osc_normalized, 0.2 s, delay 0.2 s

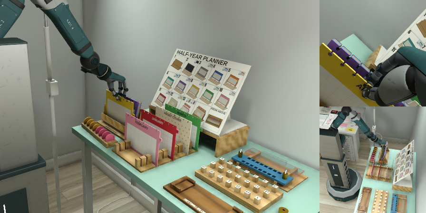R 88 -565 159, 1 -17 -99, 1 -99 17, 0, tips 15 41 124, 21 53 125, 3 53 125. Base. Camera -1017 174 603, 70 -63 -34, -65 -76 5

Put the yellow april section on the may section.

[-0.001, -0.001, 0.005, 0.000, 0.000, 0.000, 0.80, -0.002, -0.033, 0.003, 0.001, 0.039, 0.003, -0.001, 0.044, 0.003, 0.000, 0.000, 0.000]
